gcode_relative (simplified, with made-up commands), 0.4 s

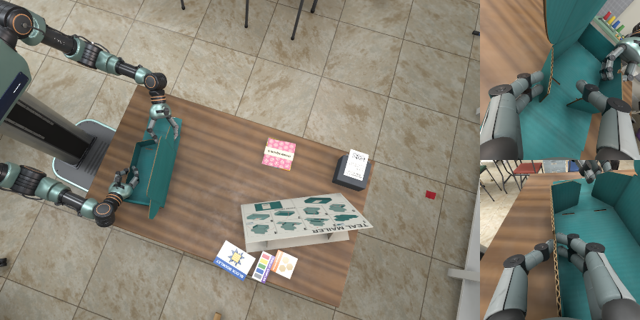R 500 -2 41, -17 83 -54, 98 20 -1, 0, tips 0 -13 144, 12 0 144, -12 1 145. L 559 174 58, 46 -75 -48, -64 -65 41, 50, tips 0 34 145, 12 -33 147, -12 -34 147. Base. Camera 1028 -61 1327, -11 22 -97, 90 43 -1

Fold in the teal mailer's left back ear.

T2 G91 G1 X-13.3 Y-58.8 Z-4.9 A0.6 B1.7 C2.8 S49.5
